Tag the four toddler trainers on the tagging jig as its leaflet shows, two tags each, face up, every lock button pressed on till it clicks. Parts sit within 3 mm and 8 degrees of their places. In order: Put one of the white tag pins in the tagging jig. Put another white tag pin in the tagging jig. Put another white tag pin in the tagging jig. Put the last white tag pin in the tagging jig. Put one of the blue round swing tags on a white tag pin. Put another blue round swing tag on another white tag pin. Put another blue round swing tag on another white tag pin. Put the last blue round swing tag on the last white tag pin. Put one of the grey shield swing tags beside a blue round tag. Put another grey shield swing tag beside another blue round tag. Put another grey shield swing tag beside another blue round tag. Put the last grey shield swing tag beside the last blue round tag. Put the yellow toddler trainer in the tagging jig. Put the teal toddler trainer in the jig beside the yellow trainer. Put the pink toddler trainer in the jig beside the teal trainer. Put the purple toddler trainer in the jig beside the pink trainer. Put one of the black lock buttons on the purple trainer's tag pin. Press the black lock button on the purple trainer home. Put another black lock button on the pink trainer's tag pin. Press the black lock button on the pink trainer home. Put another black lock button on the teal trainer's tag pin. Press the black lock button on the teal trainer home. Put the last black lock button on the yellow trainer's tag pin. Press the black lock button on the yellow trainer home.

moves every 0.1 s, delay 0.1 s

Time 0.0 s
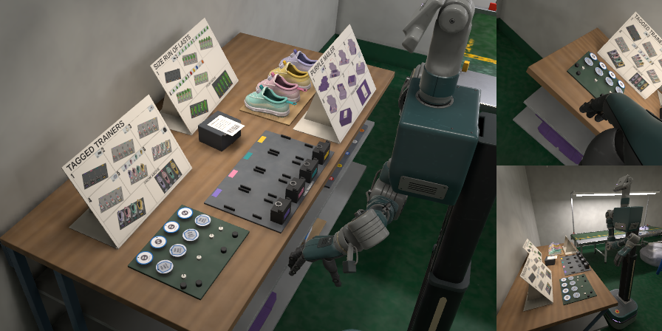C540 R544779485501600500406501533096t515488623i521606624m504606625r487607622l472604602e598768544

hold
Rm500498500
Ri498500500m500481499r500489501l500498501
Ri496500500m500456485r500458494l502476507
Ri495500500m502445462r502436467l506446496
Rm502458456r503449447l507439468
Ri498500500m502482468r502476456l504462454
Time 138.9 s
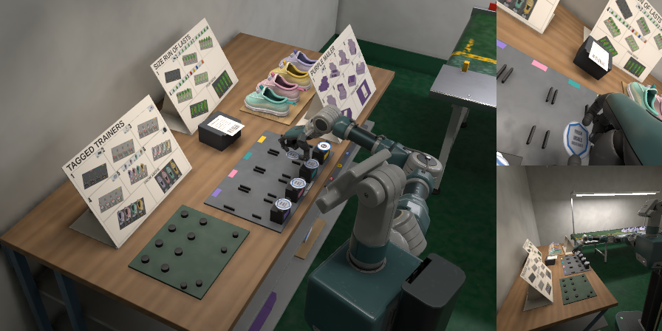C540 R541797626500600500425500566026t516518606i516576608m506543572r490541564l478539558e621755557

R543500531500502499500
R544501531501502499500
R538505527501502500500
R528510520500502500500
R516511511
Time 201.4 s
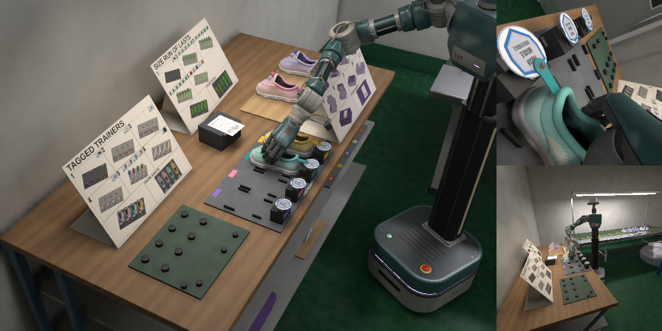C540 R525807639460590517459499409063t516508624i521585626m504587626r487585622l472583609e589739724

Rt500498500i500502500m500502500r500502500l500502500
Rt500497500i500503500m500503500r500503500l500503500
Rt500496500i500504500m500503500r500504500l500503500
Rt500496500i500504500m500503500r500505500l500505500
R502499500l501505500
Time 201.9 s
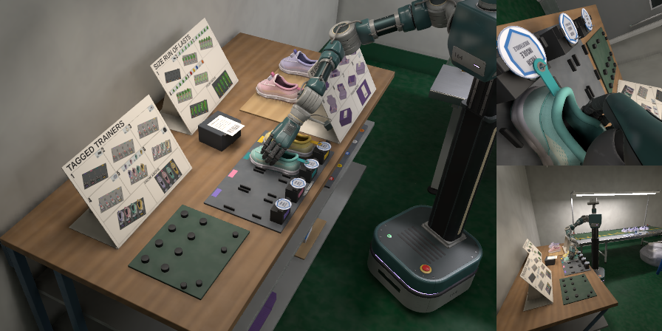C540 R525807639460590517459499409070t516504624i521589626m504590626r487589622l472587609e589739724

hold
Rl500503499
Rt499500500
hold
hold
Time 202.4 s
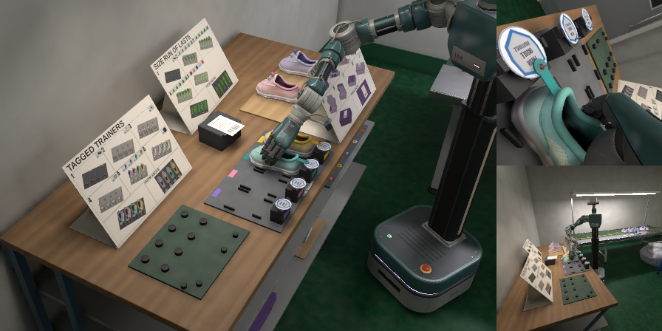C540 R525807639460590517459499409074t515502624i521591626m504591626r487592622l472593608e589739724

R501482500499500500500
R501464500499500499500
R501449500498501497500e492475509
R502445502498501495500
R502445510498501494500
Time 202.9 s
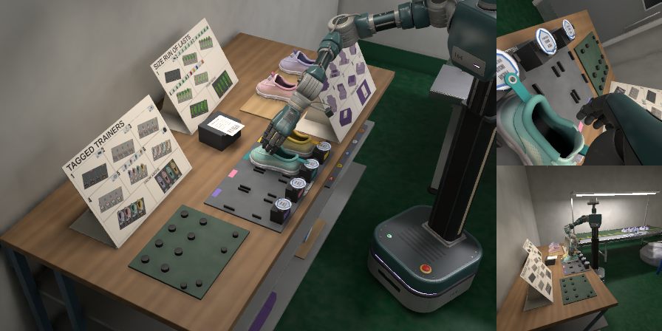C540 R525792639463592515458498409074t515503624i521591626m504591626r487592622l472593608e587734727

R504450521498501494500
R506461536497501494500
R509472547497500494500
R510483553498500494500
R510491555498501495500
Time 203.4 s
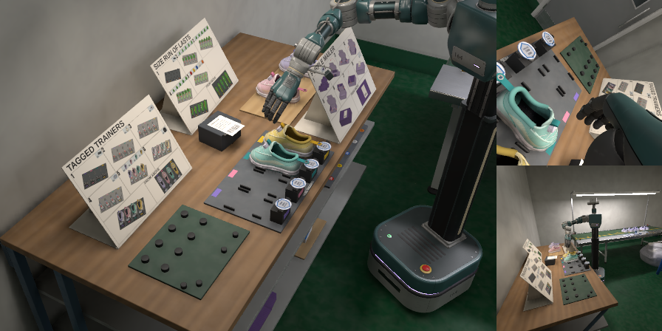C540 R527771656473596511457498410074t515503624i521591626m504592626r487592622l472593608e588722743

R510496555498501495500
R511499556499501495500
R510499556499501495500
R510500556498501495500
R511500556498500496500
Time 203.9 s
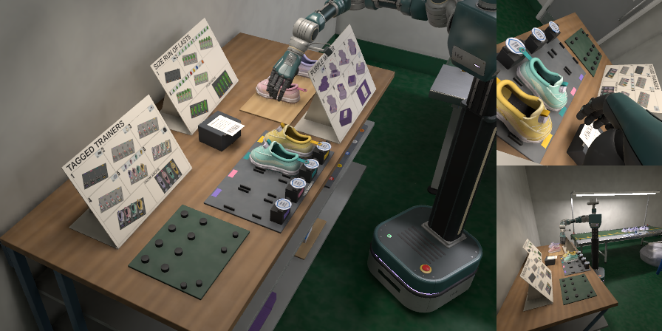C540 R532770685482598508456499410074t515503624i521591626m504592626r487592622l472593608e601715765

R511499556498500496500
R510499556498501495500
R510500556499501495500
R510502556499501495500
R510504556498501495500
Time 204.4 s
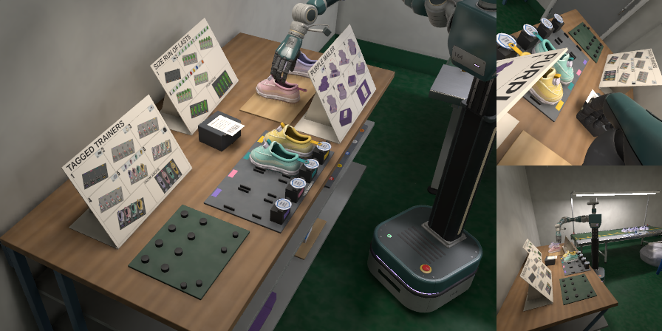C540 R537770715490599505455499411074t515503624i521591626m504592626r487592622l472593608e616705780

R510511554498501495500
R510518551498500495500
R509527541499500496500
R506533530499500497500
R504535517
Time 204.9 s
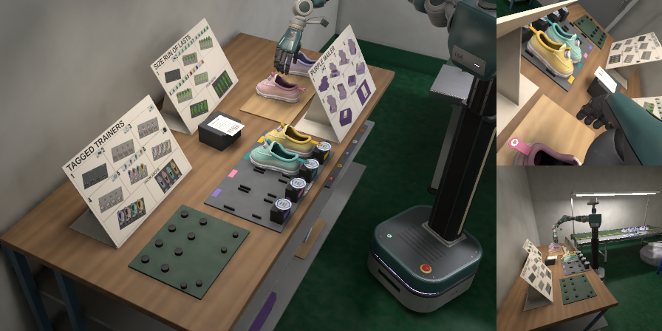C540 R541779741497600501454500411074t515503624i521591626m504592626r487592622l472593608e624699785

R503532508
R502519502
R502506500
hold
R502499499
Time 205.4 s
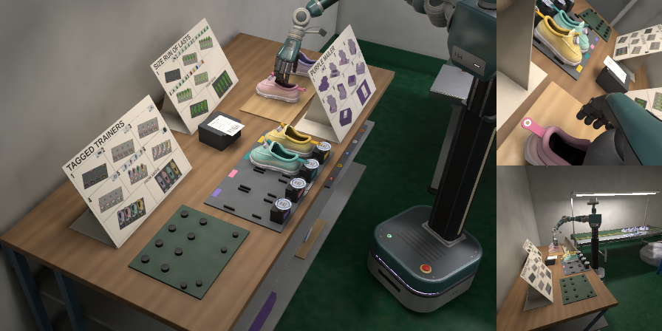C540 R542790744498600501454500411074t515503624i521591626m504592626r487592622l472593608e621702783

hold
hold
hold
R501498498
hold
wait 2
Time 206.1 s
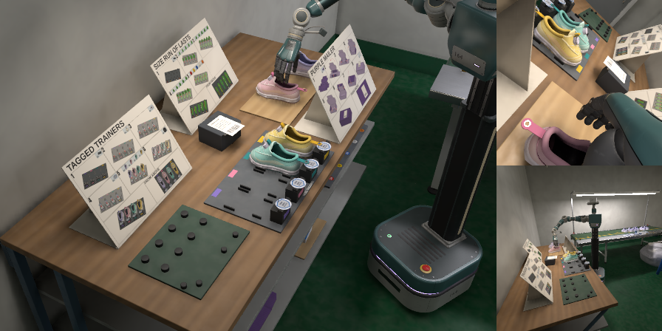C540 R541790744498600501454500411074t515503624i521591626m504592626r487592622l472593608e621702783

R496508501503500506500
R491516503506499512500
R491520504508499515500
R491518504508500516500
R493517504508500516500
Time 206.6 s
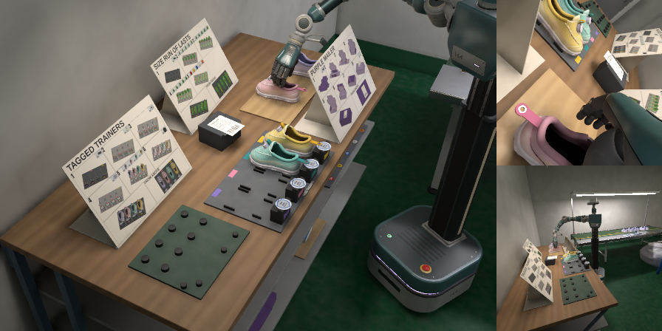C540 R537797746482598509455500411074t515503624i521591626m504592626r487592622l472593608e620703783

R493517504508500515500
R492518504507500511500
R492516503504500507500
R495509502502500504500
hold
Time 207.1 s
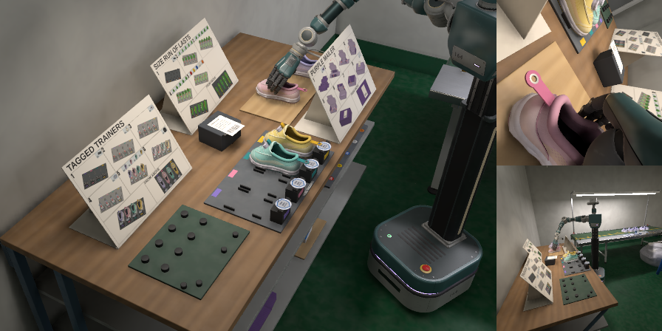C540 R532806749463591519454500411074t515503624i521591626m504592626r487592622l472593608e618706781

hold
hold
hold
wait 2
R500497498
hold
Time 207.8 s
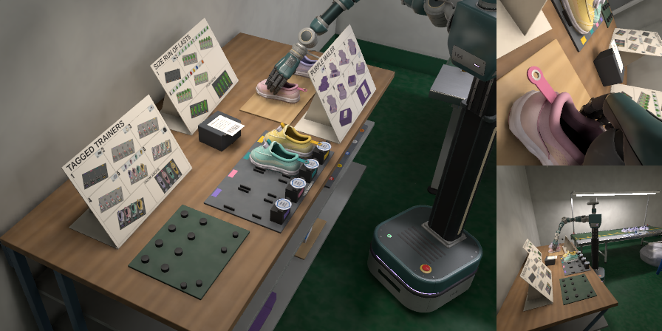C540 R532806749462591519455500411074t515503624i521591626m504592626r487592622l472593608e617707781

hold
hold
Rt500505500i500496500m500495500r500495500l500495501
Rt500511500i500490500m500489500r500489500l500489501
Rt500512500i500489500m500488500r500488500l500489501
Rt500499500i500489500r500488500l500488500
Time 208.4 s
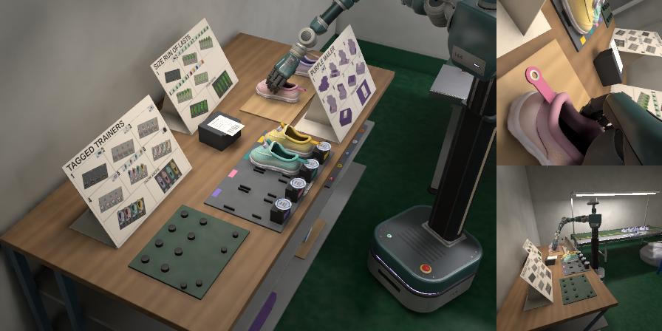C540 R531806749462591519455500411063t515507624i521584626m504586626r487585622l472585609e617707781

Rt500501500i500501500m500499499r501500500l500498500
Rt500510500i500500499m501500499r501500500
Rt500521499i500498499m501499499r500499499
Rt501524498i500491499m500496499r500498499
Rt501520498m500494499
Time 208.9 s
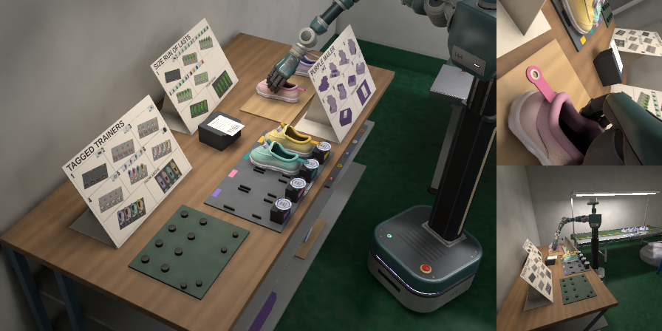C540 R531806749462591519455500411059t515509625i521582625m504585625r487583622l472581609e617707781

Rt500520497i500488499m500491499l500498500
Rt500520497i499487499m500490499l500497500
Rr500496500
hold
R501493499
R501484499i500490499r500497500
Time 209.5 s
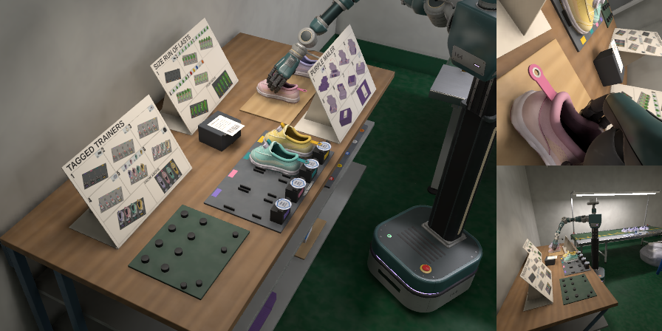C540 R531806749462591519455500411052t515513624i520579625m504581625r488581621l472578609e617707781

R498472500t500520497i500487498m501491499r500497500l500497500
R495460501
R490453499
R484451491500499500500t501520497r500497500l500498500e505496504
R477458479
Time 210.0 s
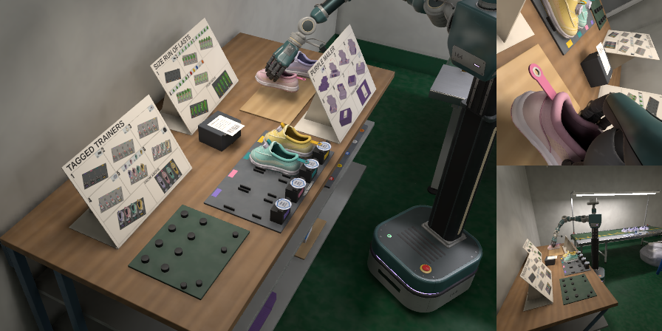C540 R529791749462591519455500411046t515516624i521576625m504578625r488578621l472575609e621701784

R470470467
R468483458
R467490454499500501500t500519496i500487498m500491498r500497500l500498500
R468494454
R469496454e465521467
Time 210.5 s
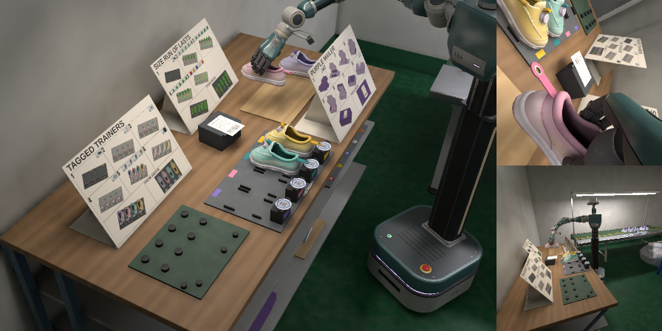C540 R513778732463591518456500410042t515519624i521575625m504577625r488576622l472574609e612709777

R469498453e466517463
R470499452t501519496r500497500l501499500
R472499451500499501500
R474498450
R479498449r500497499l500499500
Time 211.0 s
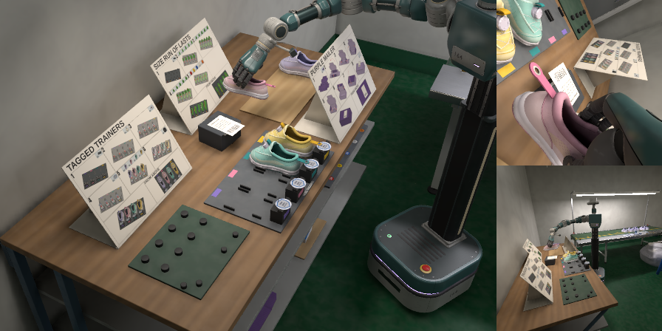C540 R496777708462591518456499410038t515520624i521572625m504574625r488574622l473572609e596718758

R485498447
R491498445t501518496i500488498m500493499l500497500
R497498443e484500458
R503498443500499500500
R509498444
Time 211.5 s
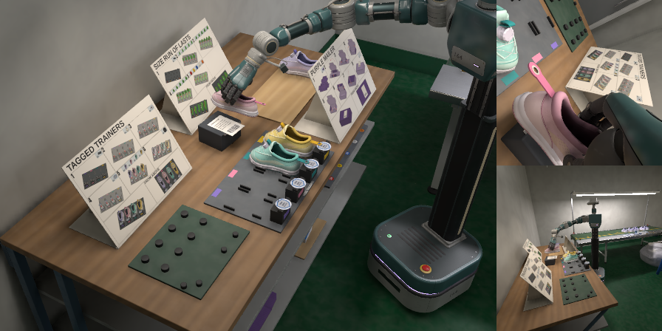C540 R488777679462591518456500410035t515521624i521571625m504573625r488572621l473569609e585721735

R515499445
R519498446499500501500
R522498447499499501500
R523499447e497499473
R524501447
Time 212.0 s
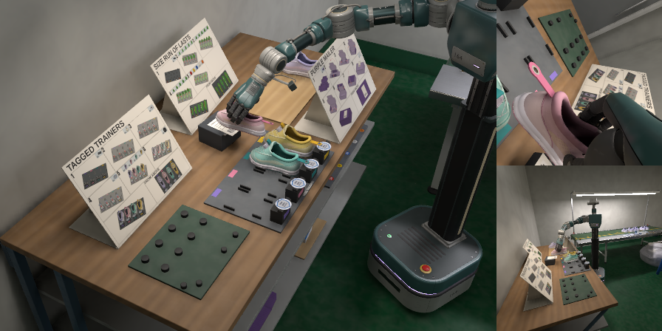C540 R495777651462591517457499409034t515522624i521570625m504572625r488572621l473568609e582721721

R523503447t501520495i499488497m499493498l500499500
R523510449
R521517452
R518526460500499500500
R514533470
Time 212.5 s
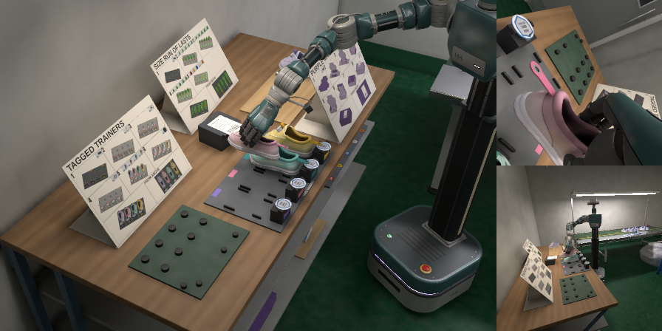C540 R506782624462591517458499409033t515523624i521570625m503572625r488572621l473568609e583724704

R510536481
R506534491
R504525497e507510485
R503511500
hold
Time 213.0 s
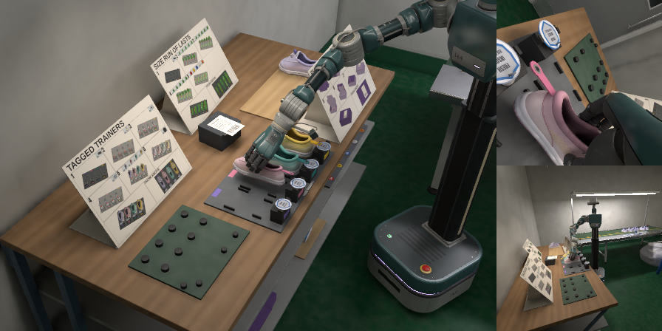C540 R510799614462591517458499409033t515523624i521570625m503571625r488571621l473568609e587732691

R502498500
hold
hold
R505502501499500500500
R507505502499501499500
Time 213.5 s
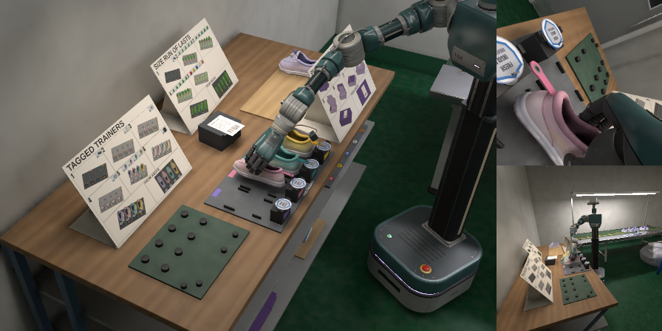C540 R510800614461591516459499409033t515523624i521570625m503571625r488571621l473568609e587732691

R507506502
R505504500
R504503500
Rt500518496m501494499
hold
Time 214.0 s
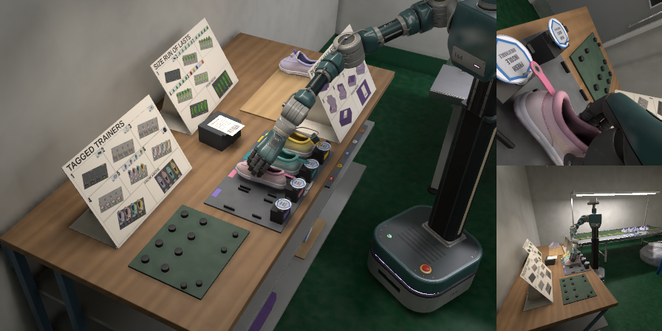C540 R512803615463591516458499409033t515523624i521570625m503571625r488571621l473568609e588733692

hold
hold
hold
R503499501
R504499502
hold
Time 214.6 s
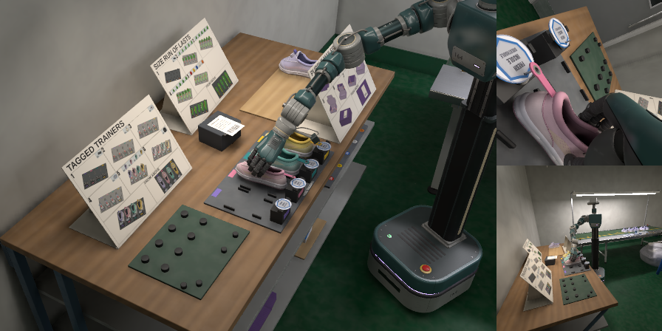C540 R512803615463591516458498409033t515523624i521570625m504571626r488571621l473568609e587733692

hold
hold
R503499498
R503499498500501501500
hold
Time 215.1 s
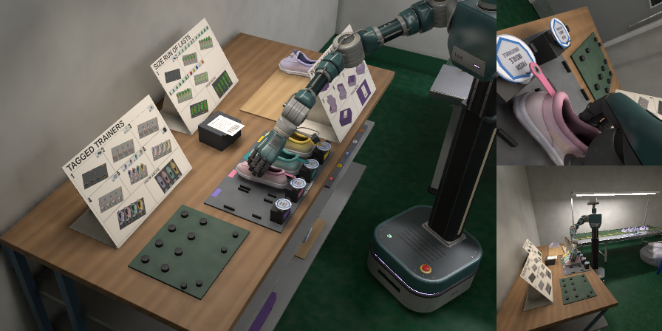C540 R512803615462591516458498409033t515523624i521570625m504571626r488571621l473568609e587733693

hold
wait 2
R502500500
R502501500
R503502500
R502503500
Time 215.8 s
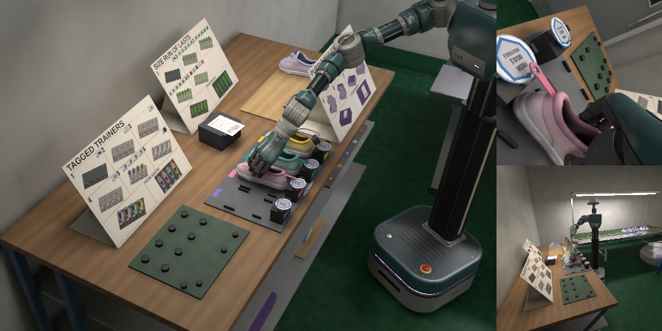C540 R512804615462591516457498410032t515523624i521570625m504571626r488571621l473568609e588734692

R502504500
R502504500
R502504500
hold
hold
